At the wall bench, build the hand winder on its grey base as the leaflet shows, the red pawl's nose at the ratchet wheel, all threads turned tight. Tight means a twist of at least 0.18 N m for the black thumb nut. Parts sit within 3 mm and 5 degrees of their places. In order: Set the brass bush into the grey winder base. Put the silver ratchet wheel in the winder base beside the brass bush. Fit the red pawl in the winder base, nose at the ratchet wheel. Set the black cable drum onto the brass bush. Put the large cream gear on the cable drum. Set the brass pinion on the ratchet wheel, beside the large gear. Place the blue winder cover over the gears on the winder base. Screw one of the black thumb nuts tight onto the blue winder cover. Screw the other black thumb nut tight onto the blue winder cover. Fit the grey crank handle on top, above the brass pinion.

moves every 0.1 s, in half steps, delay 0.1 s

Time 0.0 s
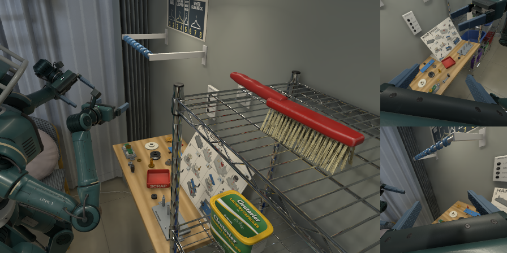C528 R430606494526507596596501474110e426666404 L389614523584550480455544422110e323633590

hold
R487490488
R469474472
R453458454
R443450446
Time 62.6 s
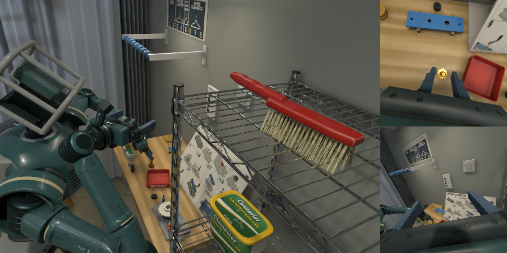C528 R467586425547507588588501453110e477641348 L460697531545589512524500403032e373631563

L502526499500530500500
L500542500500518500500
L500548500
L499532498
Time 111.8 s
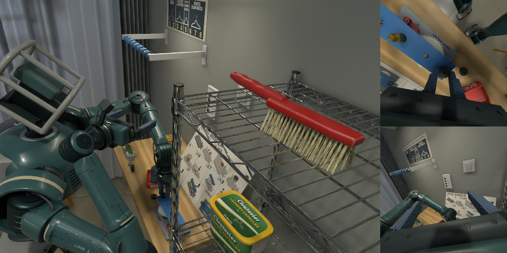C528 R467586425547507588588501453110e477641348 L483695461500600503434498575025e449617524

L498500490497614499500
L496500491497614499500
L497500493496614500500e499504503
L496500495497614499500
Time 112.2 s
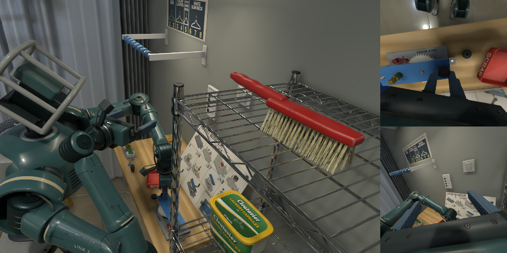C528 R467586424547507588588501453110e477641347 L483695460500600503501497600025e449619524

L497500497497614499500
L496500500498612501500
L496500502500588500500
L498500501500544500500
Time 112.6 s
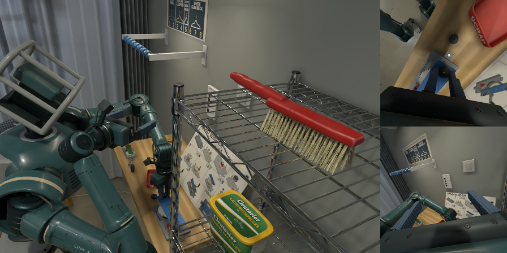C528 R467586424547507588588501453110e477641347 L482695459501600501574499568025e449620524

L499500503
hold
hold
L500500504500502500511
hold
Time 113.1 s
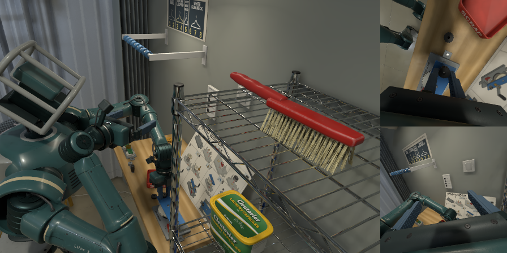C528 R467586424547507588588501453110e477641348 L482695459501600501581499559025e449621524

hold
hold
L499500498501474502500
L499500498499430503500e499488498
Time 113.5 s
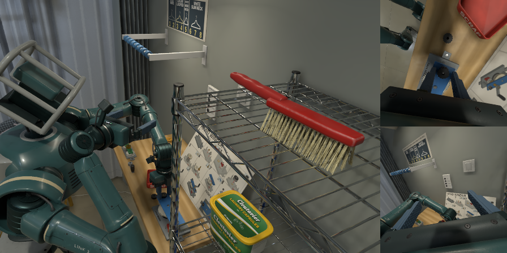C528 R467586425547507588588501453110e477641348 L482695460500600501580499561036e449621525

L500500500498400501500
L500498500500392500500
L500500500501388502500
L500500500499388503500
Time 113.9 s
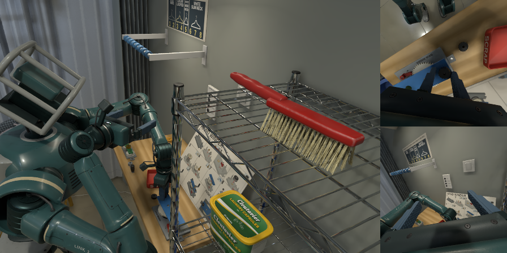C528 R467586424547507588588501453110e477641348 L482695460500600501508499600036e449619524

L500500500499390503500
L500500500501390502500
L500500500501390502500e500486496
L499500498500388500500
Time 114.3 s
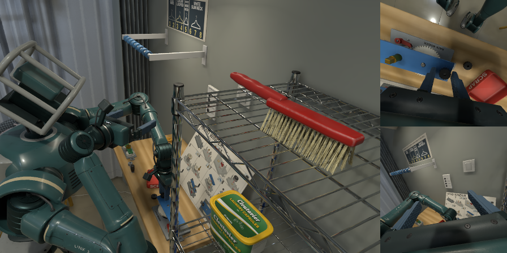C528 R467586424547507588588501453110e477641348 L482695460500600501431499573036e449618524

L499498498500388500500
L500500500499390503500
L500500500499390503500
L500500500500388500500
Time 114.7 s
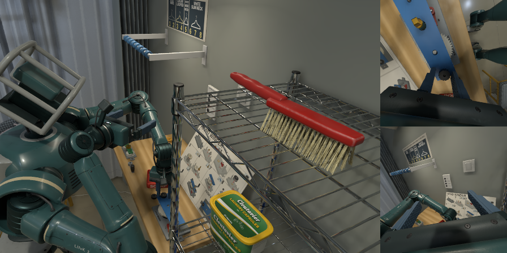C528 R467586425547507588588501453110e477641348 L482695460500600501400500498036e449616523

L500500500500388500500e501486493
L502500499501388502500
L502500499499390503500
L500500500498390501500
